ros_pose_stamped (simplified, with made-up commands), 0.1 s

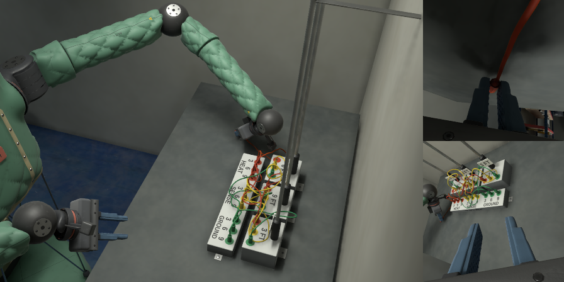R 630 -205 307, 60 58 -56, 31 -81 -50, 31. L 740 515 27, -56 42 -71, -59 -81 0, 12. Base. Camera 1032 -835 1249, -21 71 -68, 95 30 1
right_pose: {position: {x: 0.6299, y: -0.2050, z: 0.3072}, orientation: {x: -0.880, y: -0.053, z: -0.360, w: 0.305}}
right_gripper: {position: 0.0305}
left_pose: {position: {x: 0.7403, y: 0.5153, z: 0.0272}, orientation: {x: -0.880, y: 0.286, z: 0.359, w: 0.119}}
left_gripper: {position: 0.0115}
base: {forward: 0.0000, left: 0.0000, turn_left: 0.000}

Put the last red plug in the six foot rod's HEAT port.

right_pose: {position: {x: 0.6297, y: -0.2052, z: 0.3073}, orientation: {x: -0.880, y: -0.053, z: -0.360, w: 0.305}}
left_pose: {position: {x: 0.7400, y: 0.5144, z: 0.0534}, orientation: {x: -0.895, y: 0.276, z: 0.327, w: 0.127}}
left_gripper: {position: 0.0005}
base: {forward: -0.0001, left: 0.0000, turn_left: 0.000}
